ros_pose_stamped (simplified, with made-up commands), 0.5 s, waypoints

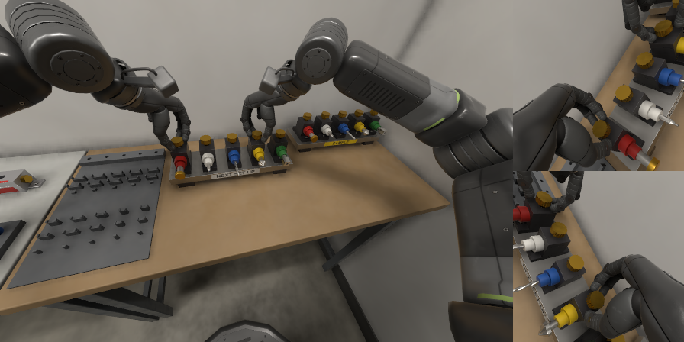R 579 -135 107, -1 -1 -100, 83 55 -1, 28, tips 15 25 124, 24 68 125, 6 68 125, -10 42 56, -22 42 51. L 579 62 108, 0 1 -100, -88 48 0, 27, tips 15 -26 124, 24 -68 125, 6 -68 125, -10 -41 57, -22 -41 51. Base. Head -15 31. Camera 218 -23 361, 66 -22 -72, -24 -97 7
right_pose: {position: {x: 0.5793, y: -0.1354, z: 0.1072}, orientation: {x: 0.473, y: 0.881, z: -0.007, w: 0.000}}
right_gripper: {position: 0.0278}
right_thumb: {thumb_x: 0.0146, thumb_y: 0.0249, thumb_z: 0.1242}
right_index: {index_x: 0.0238, index_y: 0.0677, index_z: 0.1250}
right_middle: {middle_x: 0.0064, middle_y: 0.0676, middle_z: 0.1247}
right_ring: {ring_x: -0.0101, ring_y: 0.0416, ring_z: 0.0564}
right_little: {little_x: -0.0218, little_y: 0.0415, little_z: 0.0509}
left_pose: {position: {x: 0.5793, y: 0.0621, z: 0.1076}, orientation: {x: -0.511, y: 0.859, z: 0.003, w: 0.001}}
left_gripper: {position: 0.0271}
left_thumb: {thumb_x: 0.0146, thumb_y: -0.0258, thumb_z: 0.1240}
left_index: {index_x: 0.0236, index_y: -0.0682, index_z: 0.1254}
left_middle: {middle_x: 0.0059, middle_y: -0.0677, middle_z: 0.1247}
left_ring: {ring_x: -0.0098, ring_y: -0.0413, ring_z: 0.0566}
left_little: {little_x: -0.0220, little_y: -0.0405, little_z: 0.0513}
base: {forward: 0.0000, left: 0.0000, turn_left: 0.000}
head: {pan: -0.256, tilt: 0.539}

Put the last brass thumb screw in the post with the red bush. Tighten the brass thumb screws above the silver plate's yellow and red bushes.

right_pose: {position: {x: 0.5802, y: -0.1357, z: 0.1072}, orientation: {x: 0.026, y: 1.000, z: 0.000, w: 0.001}}
right_gripper: {position: 0.0195}
right_thumb: {thumb_x: 0.0146, thumb_y: 0.0297, thumb_z: 0.1243}
right_index: {index_x: 0.0238, index_y: 0.0639, index_z: 0.1250}
right_middle: {middle_x: 0.0064, middle_y: 0.0638, middle_z: 0.1247}
right_ring: {ring_x: -0.0101, ring_y: 0.0403, ring_z: 0.0662}
right_little: {little_x: -0.0209, little_y: 0.0393, little_z: 0.0593}
left_pose: {position: {x: 0.5793, y: 0.0608, z: 0.1079}, orientation: {x: -0.843, y: 0.538, z: 0.003, w: 0.003}}
left_gripper: {position: 0.0193}
left_thumb: {thumb_x: 0.0146, thumb_y: -0.0296, thumb_z: 0.1240}
left_index: {index_x: 0.0236, index_y: -0.0632, index_z: 0.1254}
left_middle: {middle_x: 0.0059, middle_y: -0.0641, middle_z: 0.1247}
left_ring: {ring_x: -0.0098, ring_y: -0.0403, ring_z: 0.0666}
left_little: {little_x: -0.0210, little_y: -0.0395, little_z: 0.0593}
base: {forward: 0.0000, left: 0.0001, turn_left: 0.000}
